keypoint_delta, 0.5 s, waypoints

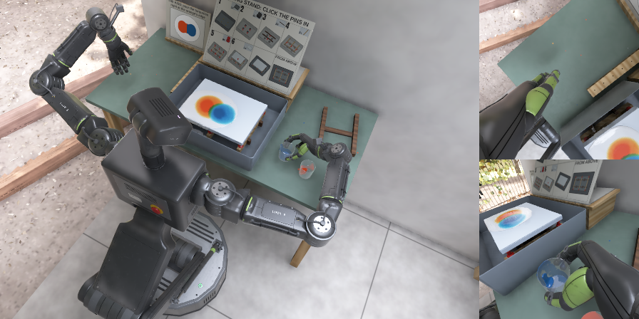R 247 1128 784, -71 70 -4, -6 0 100, 47, tips 16 13 125, 24 75 125, 7 75 125, -10 43 56, -22 42 51. L -346 989 1080, 74 61 -28, 49 -77 -41, 28, tips 56 -103 74, 27 -143 97, 4 -150 106, -17 -145 98, -40 -123 85. Base. Camera 2002, 5 84 55, 100 -6 0

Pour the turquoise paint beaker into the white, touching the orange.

R499537500499501515501501486t501519498i499491498m500491498r500500500l500500500 L500500500502497498498503502t500500500i499501500m500497496r500500500l500500500 B500500500
